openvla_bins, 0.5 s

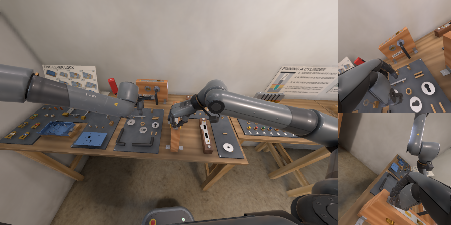R 35 55 520, -10 65 75, -99 -12 -2, 0, tips 17 39 124, 24 55 125, 6 56 125, -13 41 62. L -161 -16 647, 0 70 71, 19 70 -69, 25, tips 17 -18 123, 26 -75 125, 6 -44 74, -13 -40 67. Base. Camera 612, 0 -70 -71

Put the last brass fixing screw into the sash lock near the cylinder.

128 129 129 126 128 128 0 128 128 128 128 128 128 128 128 128 128 128 128 128 128 128 128 128 128 68 128 128 128 128 128 128 128 128 128 128 128 128 128 128 128
